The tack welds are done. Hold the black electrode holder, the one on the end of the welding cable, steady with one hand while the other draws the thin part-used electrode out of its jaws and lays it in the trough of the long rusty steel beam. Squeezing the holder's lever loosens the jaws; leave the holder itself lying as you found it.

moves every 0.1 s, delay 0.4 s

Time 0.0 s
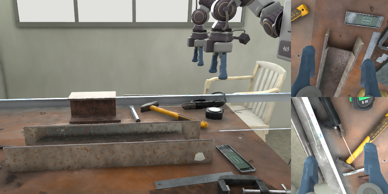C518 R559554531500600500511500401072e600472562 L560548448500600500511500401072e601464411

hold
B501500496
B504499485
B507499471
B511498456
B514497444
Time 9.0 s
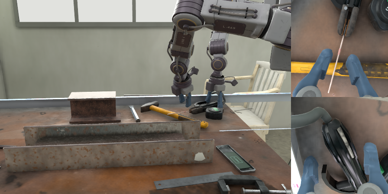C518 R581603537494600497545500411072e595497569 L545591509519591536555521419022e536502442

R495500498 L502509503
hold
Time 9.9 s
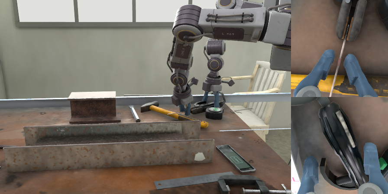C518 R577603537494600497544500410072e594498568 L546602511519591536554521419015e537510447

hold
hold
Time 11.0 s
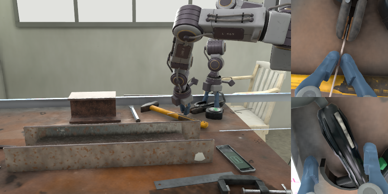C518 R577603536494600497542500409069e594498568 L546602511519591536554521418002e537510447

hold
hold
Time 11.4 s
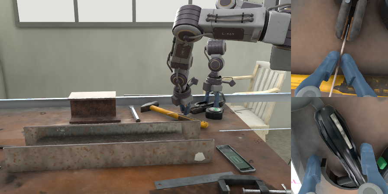C518 R577603536494600497539500408059e594498567 L546602511519591536554521418002e537510447

hold
R499500500500499500490 L497497499
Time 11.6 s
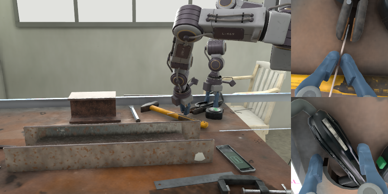C518 R577603536494600497539500408054e594498568 L546602511519591536554521418002e537510447

L495493497
L490487494
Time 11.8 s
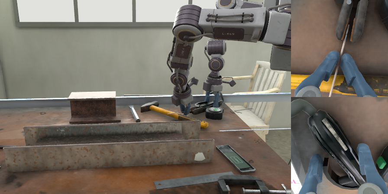C518 R577603536494600497539500408053e594498567 L546602511519591536554521418002e537510447

R500500500500498500490 L485482492
R500500500500499500490 L480478488
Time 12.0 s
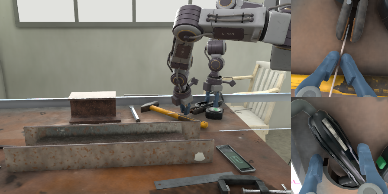C518 R577603536494600497539500408053e594498567 L546602511519591536554521418002e537510447

R500501500500499500490 L479477487
L484483490
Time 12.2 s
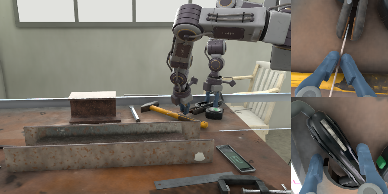C518 R577603536494600497538500408052e594498567 L545601511519591536554521418002e536509447

L491491495
hold
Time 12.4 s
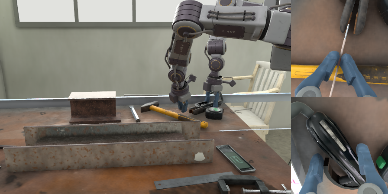C518 R577603536493600497539500408051e594498567 L542597509519591536554521419002e536507445

hold
hold
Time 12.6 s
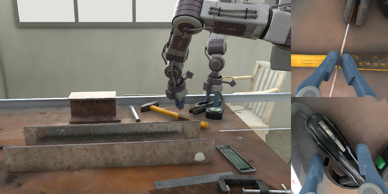C518 R578603536493600497538500408050e594498567 L539593506519591536554521419002e535504442

hold
L500498499500500499500
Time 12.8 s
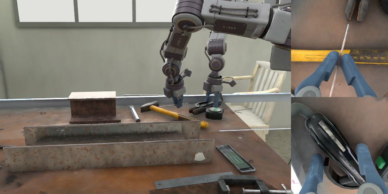C518 R578603536493600497538500408050e594498567 L537592506519591536554521418002e535502440

L497492490499503498500
L494484480498506498500
R499500501500499500504 L490477470497509497500
L489473465496511496500
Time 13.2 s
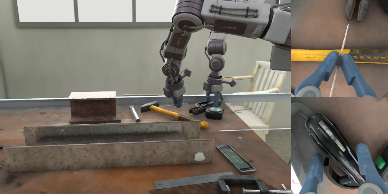C518 R578603536493600497538500408050e594498567 L537592506519591536554521418002e535502440

L488473461496512495500
R499501501500499500490 L487477458496513495500
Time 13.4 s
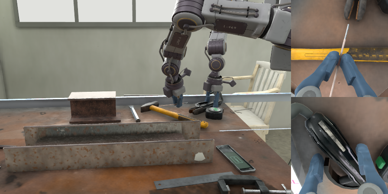C518 R578603536493600497538500408050e594498567 L537591504520591535553520418002e535502440

R500501501500499500490 L486484455495513495500e503487480
R500501501500499500490 L485491453495513495500
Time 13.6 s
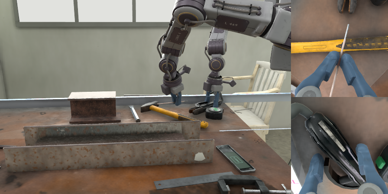C518 R578603536493600497538500408050e594498567 L536588500522592533550519415002e535498436

L483497448495512495500
L482501444495512495500
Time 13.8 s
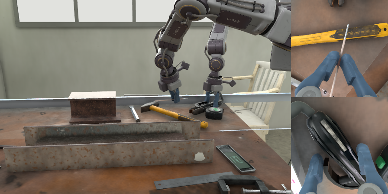C518 R577603536493600497539500408052e594498567 L533582492528592529543515411002e536494432

L480504439496512496500
L480505437496511496500
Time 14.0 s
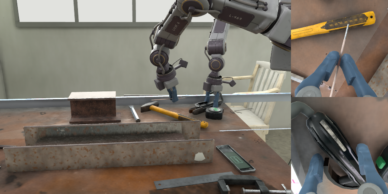C518 R577603536493600497539500408051e594498568 L531579484532591524536512408002e537491428

L480506438496510497500
L481507442496509497500
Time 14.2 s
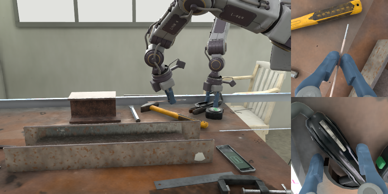C518 R577603536493600497539500408051e594498568 L529579475537591520530508405002e537490425

L483509449497508498500
L486510458497507498500
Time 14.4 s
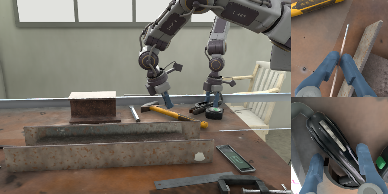C518 R577603536493600497539500408051e594498568 L525580464540590515524506403002e537490423

L490513469498505499500
L492516478498503499500
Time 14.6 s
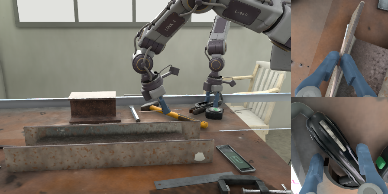C518 R577603536493600497539500408051e594498568 L522580454543590511518504402002e538489421

L495521485
L496524490
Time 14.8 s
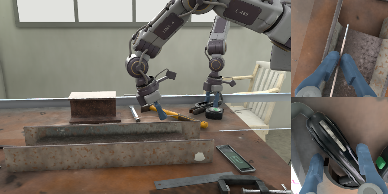C518 R577603536493600497539500408051e594498568 L519582445545589508514502401002e538490421

L498523493
L499518497
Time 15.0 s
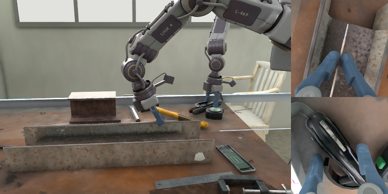C518 R577603536493600497539500408051e594498568 L518583441546589506511501401002e537491421

L499513499
L499509500
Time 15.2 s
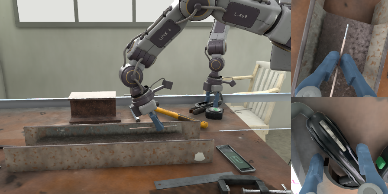C518 R577603536493600497539500408051e594498568 L517587438546588505510500401002e536494422

hold
hold
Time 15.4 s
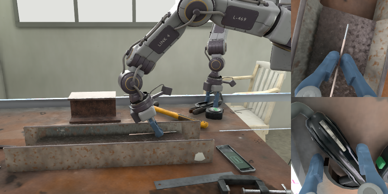C518 R577603536493600497539500408051e594498568 L517592436546588505510500401002e535497422

hold
hold
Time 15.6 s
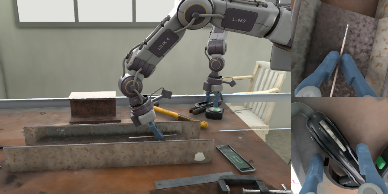C518 R577603536493600497539500408051e594498568 L517593436546588505510500401002e535499422

L500500501500500500512
hold
